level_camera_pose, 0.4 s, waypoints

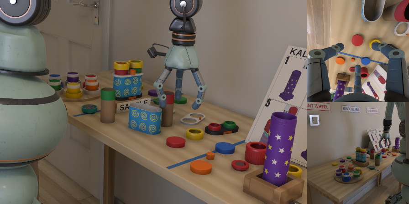R 85 327 1057, 0 100 0, 88 0 48, 77, tips 0 -46 146, 40 23 147, -40 23 146. Base. Camera 451, 2 30 95, 100 -6 0
R521582514500600500588500548077t500500500i500500500m500500500 B500500500

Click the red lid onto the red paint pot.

R522600513501600500588499548078
